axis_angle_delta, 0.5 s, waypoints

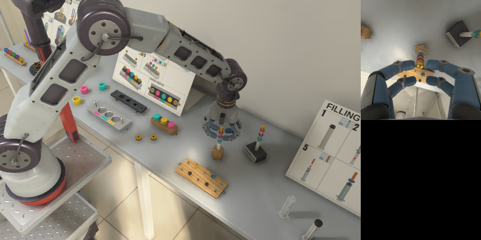R 659 485 938, 0 1 -100, 93 37 0, 20, tips 18 -18 131, 18 18 131, -18 18 131, -18 -17 131. Camera 965 -155 1697, -43 57 -71, 79 62 2

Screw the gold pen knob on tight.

position: 1.1 1.5 0.1; rotation: 0.00 -0.01 1.00 63.1; gripper: 2.0; thumb: 0.0 0.0 0.0; index: 0.0 0.0 0.0; middle: 0.0 -0.1 0.0; ring: 0.0 0.0 0.0
